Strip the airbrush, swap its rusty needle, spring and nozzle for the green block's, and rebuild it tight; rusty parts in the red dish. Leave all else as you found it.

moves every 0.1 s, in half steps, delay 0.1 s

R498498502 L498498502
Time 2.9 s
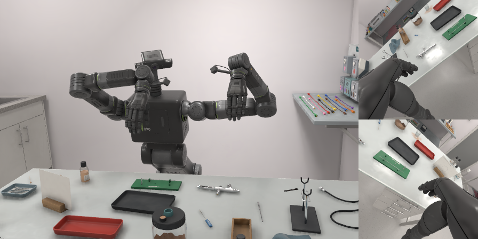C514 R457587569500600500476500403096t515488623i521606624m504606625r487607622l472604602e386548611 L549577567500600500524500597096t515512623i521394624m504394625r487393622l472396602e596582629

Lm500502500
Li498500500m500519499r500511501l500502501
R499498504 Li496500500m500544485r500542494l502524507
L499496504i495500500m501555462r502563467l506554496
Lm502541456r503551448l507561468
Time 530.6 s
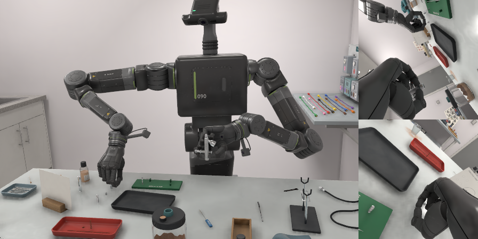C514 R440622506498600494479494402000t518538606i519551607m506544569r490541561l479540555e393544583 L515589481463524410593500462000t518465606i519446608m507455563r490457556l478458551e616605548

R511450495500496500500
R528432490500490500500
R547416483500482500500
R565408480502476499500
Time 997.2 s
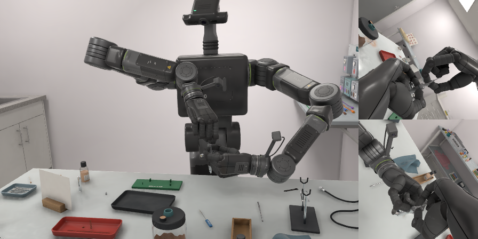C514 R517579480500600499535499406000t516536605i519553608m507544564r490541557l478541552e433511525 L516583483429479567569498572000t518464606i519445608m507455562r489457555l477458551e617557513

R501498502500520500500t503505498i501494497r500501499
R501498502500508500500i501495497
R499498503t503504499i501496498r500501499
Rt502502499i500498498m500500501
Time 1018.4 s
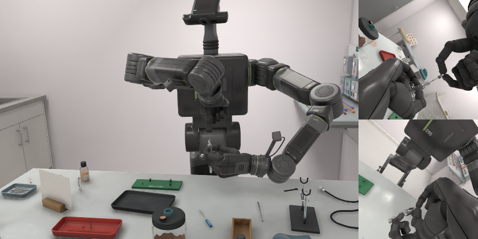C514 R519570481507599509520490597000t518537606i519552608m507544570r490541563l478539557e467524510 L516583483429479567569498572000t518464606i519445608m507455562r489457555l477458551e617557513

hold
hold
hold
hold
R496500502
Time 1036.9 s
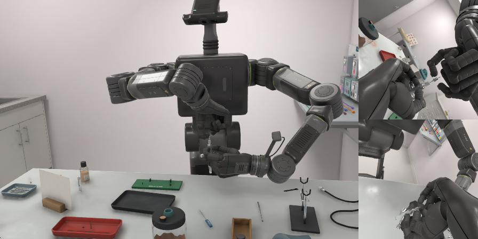C514 R519574481504600508561491579007t517531607i518563608m506543574r490540566l479539559e454538511 L516583483429479567569498572000t518464606i519445608m507455562r489457555l477458551e617557513

R498496505498434501500e572448494
R497498503498440501500e571424502
R499498503497440499500e577412510
R497498503497444499500e575418517
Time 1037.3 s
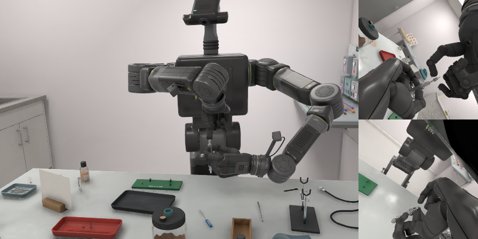C514 R519574482501599510513490599007t517531607i518563608m506543574r490540566l479539559e470529509 L516583483429479567569498572000t518464606i519445608m507455562r489457555l477458551e617557513

R496496502497462499500e556448512
R496498502500484500500
hold
hold
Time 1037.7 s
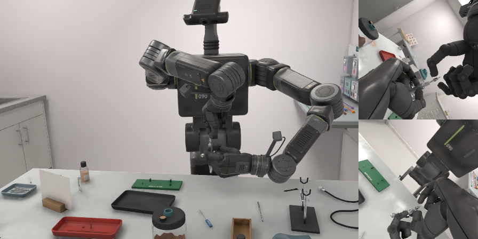C514 R519574482499600509486491599007t517531607i518563608m506543574r490540566l479539559e481517512 L517583483429478567569498572000t518464606i519445608m507455562r489457555l477458551e617557513

hold
hold
R500498504498502501500t500502500i500497500
R499498503496504500500t500505500i500494500
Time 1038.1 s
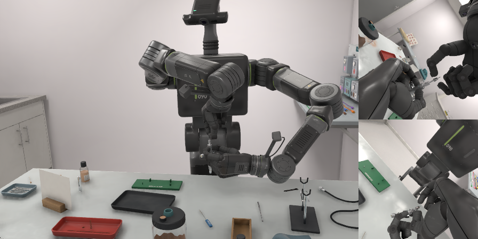C514 R519574482499600509486490599007t517531607i518563608m506543574r490540566l479539559e481517512 L516583483429479567569498572000t518464606i519445608m507455562r489457555l477458551e617557513

R497498503496508500500e487506495
R496498502498512501500i501494499
R496500502500522500500i501494499e482516493
R498498501500534500500i501494499e469518494
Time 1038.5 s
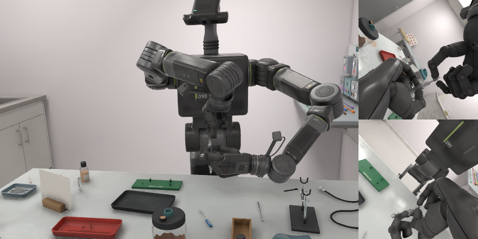C514 R519574482499600508491492599000t517536607i518557609m506543574r490540566l479539559e478518512 L516583483429479567569498572000t518464606i519445608m507455562r489457555l477458551e617557513

R497498503500550500500t500502500e447524493
R498498501500564500500t501499499i500499499e431524498
R496498502500572500500t501502498i500498498m500500498r500501498l500501499e419528501
R496498500500574500500t501504497i501496497m500500497r500500497l500500497
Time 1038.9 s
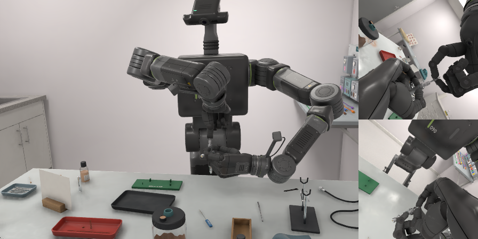C514 R519574481501600508524492597000t517536607i519553608m506543574r490540566l479539559e468521511 L516583483429479567569498572000t518464606i519445608m507455562r489457555l477458551e617557513

R496498502500572500500m500500497e416520513
R498496501498574501500t501505498i501495498m500500497r500500497l501500497
R498498501499574503500m500500497r500500497
R498498501499572503500m500500497l501501498
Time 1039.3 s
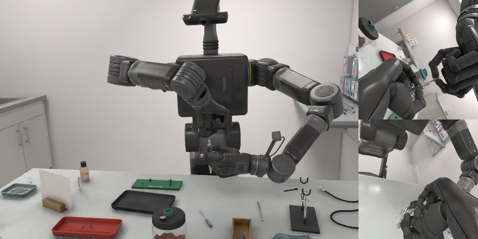C514 R519574481504600506570493571000t518536606i519553608m506543571r491540563l479539556e451525513 L516583483429479567569498572000t518464606i519445608m507455562r489457555l477458551e617557513

R498498501500572500500m500500497r499500497l500500498
R498498501500574500500m500500497l500500498
R498498501498574501500e448466536
R498498501498574501500m500500497r500501498l500501498
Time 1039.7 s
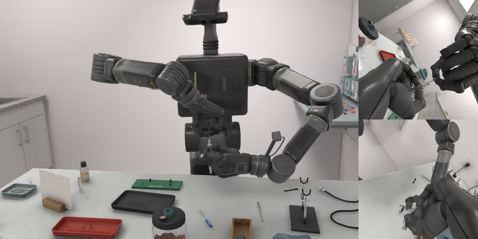C514 R519574480505600504596494527000t518536606i519553608m506543567r490540559l479540554e437522520 L516583483429479567569498572000t518464606i519445608m507455562r489457555l477458551e617557513

R498498501498572501500e472442536
R498498501500572500500
R499498503500572500500i501495497m500501498r500501499l500501499
R500500504499572503500e544386540
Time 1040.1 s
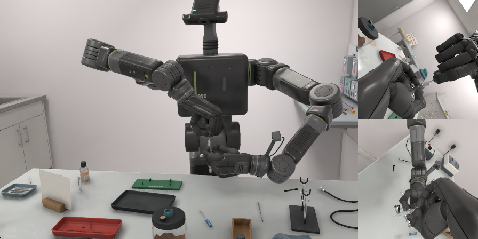C514 R518574480505600500597495475000t518536606i519553608m506543564r490541558l479541552e430510527 L516583483429479567569498572000t518464606i519445608m507455562r489457555l477458551e617557513

R502498504499562503500e574376539
R502496504500552500500t500505498m500501500r500501499
R499496503500546500500e602402538
R496498502501542502500e585432528
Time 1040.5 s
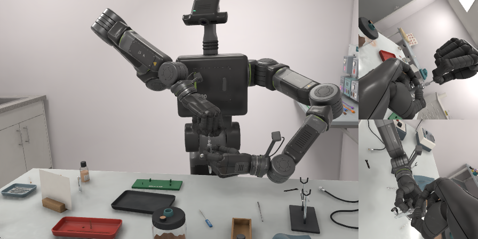C514 R518574480504600498577496436000t518536606i520553608m506545563r490541557l478541551e443487535 L516583483429479567569498572000t518464606i519445608m507455562r489457555l477458551e617557513

R496500502501538502500e556464517
R499500503500534500500e529486507
R499500503500534500500e511498500
R499498503498540501500e496508491
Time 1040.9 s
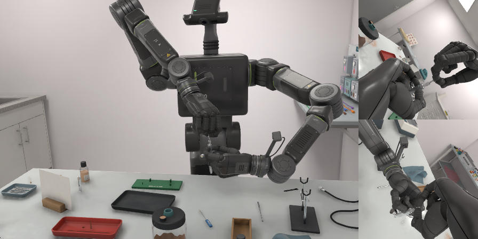C514 R518575480502600498557497418000t517537606i520553608m506545563r490542556l478541551e455478540 L516583483429479567569498572000t518464606i519445608m507455562r489457555l477458551e617557513

R499498503498554501500e488520479
R499498503498568501500e495528469
R499498503500572500500e508532464
R500498504501572502500e517536460
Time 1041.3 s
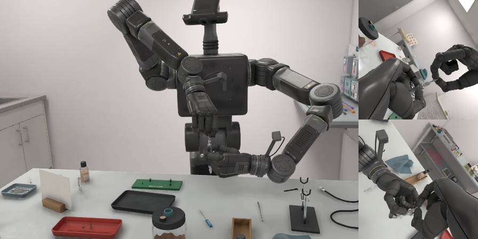C514 R517574480501600496523496403000t517537606i520553608m506545563r490542556l478541551e454481536 L516583483429479567569498572000t518464606i519445608m507455562r489457555l477458551e617557513

R500498504499574503500e525540454
R498498505499570503500e528544455
R498498505501558502500e523544459
R500500504501540502500e514540468
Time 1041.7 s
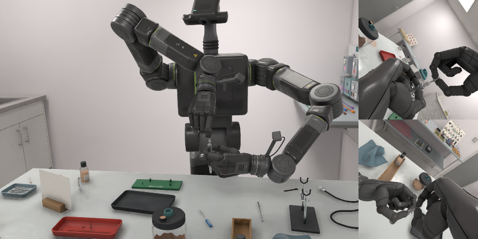C514 R517574481498600496472496404000t517537606i520553608m506545563r490542556l478541551e459489528 L516583483429478567569498572000t518464606i519445608m507455562r489457555l477458551e617557513

R499498503500520500500
hold
hold
hold
